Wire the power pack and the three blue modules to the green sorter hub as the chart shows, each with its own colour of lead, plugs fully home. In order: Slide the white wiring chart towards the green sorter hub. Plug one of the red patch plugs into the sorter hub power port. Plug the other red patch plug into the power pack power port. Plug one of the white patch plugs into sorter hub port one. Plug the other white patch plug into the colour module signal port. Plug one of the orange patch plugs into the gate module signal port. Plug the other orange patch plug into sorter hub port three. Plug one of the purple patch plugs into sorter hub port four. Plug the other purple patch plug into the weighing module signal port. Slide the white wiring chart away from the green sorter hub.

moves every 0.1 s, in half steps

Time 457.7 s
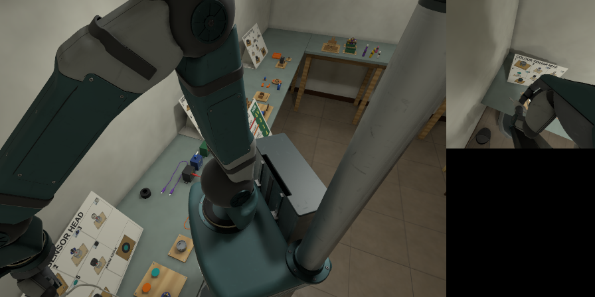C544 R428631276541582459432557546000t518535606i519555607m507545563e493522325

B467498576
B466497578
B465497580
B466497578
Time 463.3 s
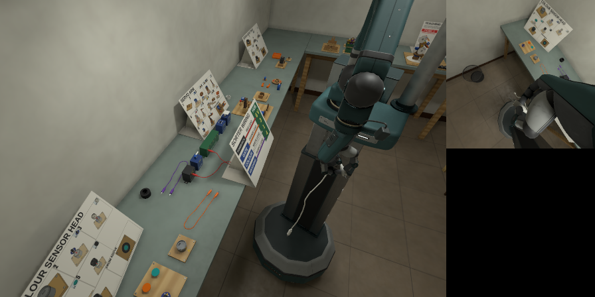C544 R582630356556582487418557502000t518535606i519555607m507545563e610522431

hold
hold
hold
hold
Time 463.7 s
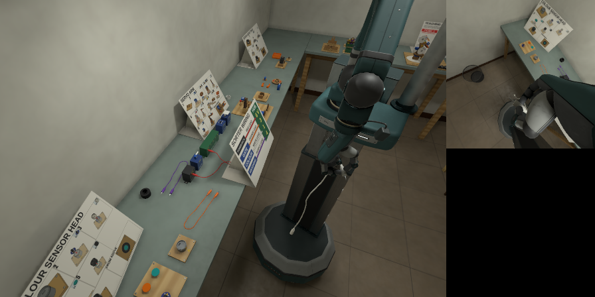C544 R582630356556582487418557502000t518535606i519555607m507545563e610522431

hold
hold
hold
hold
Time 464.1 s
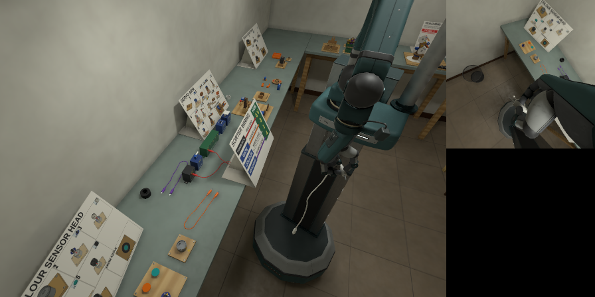C544 R581631356556582487418557502000t518535606i519555607m507545563e610522431

B500500498
B502500490
B505500479
B507500468
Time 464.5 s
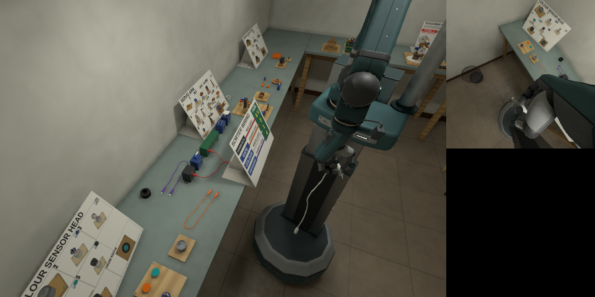C544 R578630357556582485418557505000t518535606i519555607m507545563e609522431

B509500458
R497500501 B511499449
B512499440
B513499434
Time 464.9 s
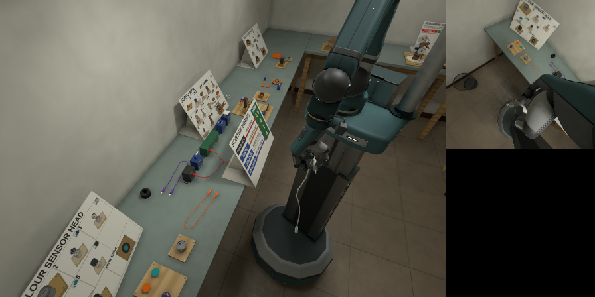C544 R561630361553582477419557517000t518535606i519555607m507545563e603522430

R497500501 B515499429
B517499424
B517499421
B517499419
